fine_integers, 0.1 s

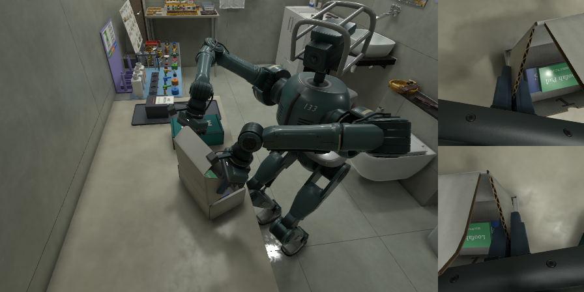R 547 -104 953, 36 7 -93, 15 -99 -2, 2. L 547 124 950, 32 -16 -93, -39 -92 3, 2. Base. Camera 822 517 1525, -43 -63 -65, -84 54 2
54746,-10354,95298,-30328,-2192,-5727,245,54707,12405,94989,29396,-5874,5296,245,0,0,0

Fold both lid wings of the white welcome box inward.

54180,-9578,94877,-30633,449,-6561,20,54255,11339,94944,30369,-2606,5773,44,-5,-6,-1
